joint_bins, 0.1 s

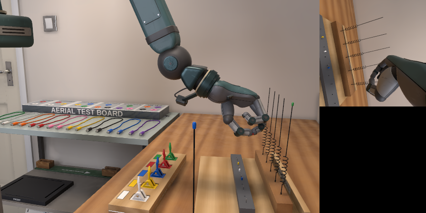R joints 82 69 87 -34 -38, 148 -683 151, -30 -47 -83, 60 -77 22, 0, tips 18 37 106, 19 52 108, 7 43 71. Torso joints 865. Base. Camera -522 -756 342, 90 40 -19, 40 -92 -1

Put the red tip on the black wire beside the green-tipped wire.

126 125 132 118 110 0 128 128 128 128 128 128 128 128 128 128 128 128 128
